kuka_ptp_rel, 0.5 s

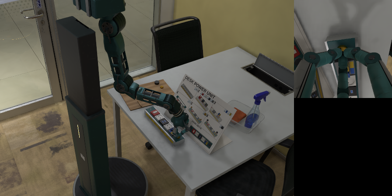R joints 59 2 84 12 -48 162, 288 -314 69, 0 0 -100, -70 71 0, 4, tips 0 -11 153, 9 5 152, -8 5 152. Torso joints 815. Base. Camera -669 -1160 1323, 51 60 -62, 78 -63 2

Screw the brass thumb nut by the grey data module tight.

PTP_REL {A1 7.05, A2 6.69, A3 -8.14, A4 25.71, A5 -24.96, A6 -57.13}
GRIP(9.4)
SET_thumb({thumb_x 0.0, thumb_y 4.7, thumb_z -2.4})
